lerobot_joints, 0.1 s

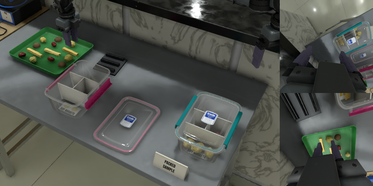R joints -26 26 -91 88 47 -52 14, -138 -83 914, 0 1 -100, 60 -80 0, 31. L joints 10 5 27 90 1 -101 -28, 446 457 1100, 0 0 -100, 0 -100 0, 94. Torso joints 756. Base. Camera 1132 -232 1778, -68 25 -69, 34 94 1
{"right_j1.pos": -26.4, "right_j2.pos": 25.9, "right_j3.pos": -90.8, "right_j4.pos": 87.7, "right_j5.pos": 46.9, "right_j6.pos": -51.6, "right_j7.pos": 13.6, "right_grip.pos": 33, "left_j1.pos": 9.9, "left_j2.pos": 5.3, "left_j3.pos": 26.6, "left_j4.pos": 89.5, "left_j5.pos": 1.3, "left_j6.pos": -100.8, "left_j7.pos": -28.4, "left_grip.pos": 100, "t1.pos": 755.5, "forward.pos": 0.0, "left.pos": 0.0, "turn_left.pos": 0.0}

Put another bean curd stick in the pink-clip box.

{"right_j1.pos": -29.8, "right_j2.pos": 23.2, "right_j3.pos": -91.1, "right_j4.pos": 79.1, "right_j5.pos": 46.3, "right_j6.pos": -45.6, "right_j7.pos": 18.0, "right_grip.pos": 33, "left_j1.pos": 10.0, "left_j2.pos": 5.4, "left_j3.pos": 26.6, "left_j4.pos": 89.5, "left_j5.pos": 1.3, "left_j6.pos": -100.8, "left_j7.pos": -28.4, "left_grip.pos": 100, "t1.pos": 755.2, "forward.pos": -0.1, "left.pos": 0.2, "turn_left.pos": 0.0}
